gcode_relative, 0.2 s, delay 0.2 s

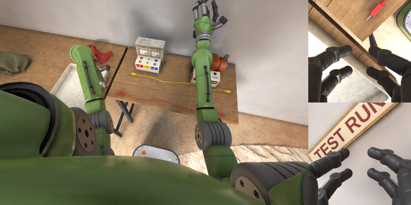R 752 -71 457, 94 9 34, 28 -77 -58, 26, tips 18 -22 147, 18 20 147, -18 20 147, -18 -20 147. L 435 418 119, 2 6 -100, -74 -67 -5, 23, tips 18 20 146, 18 -19 146, -18 -19 146, -18 19 146. Base. Camera 101 14 763, 41 9 -91, 22 -98 0

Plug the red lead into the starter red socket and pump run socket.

T1 G91 G1 X-1.8 Y-19.8 Z-47.5 A-17.3 B6.3 C1.7 S26.0
T2 G91 G1 X5.1 Y-13.4 Z-3.1 A-0.1 B0.3 C-4.9 S25.9
